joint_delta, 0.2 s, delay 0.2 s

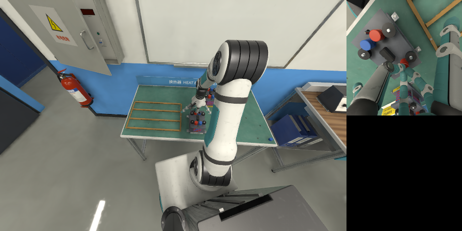R joints 20 23 119 0 38 2, 490 -154 123, 0 0 -100, 93 -37 0, 3, tips 0 -9 145, 110 -35 132, 7 7 146, -7 7 146, -111 -36 131. Torso joints 692. Base. Camera 12 166 828, 56 -16 -82, -27 -96 0

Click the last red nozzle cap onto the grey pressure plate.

R500503499500499500503t500498502i504499496m500502501r500502501l497499497 B500500500
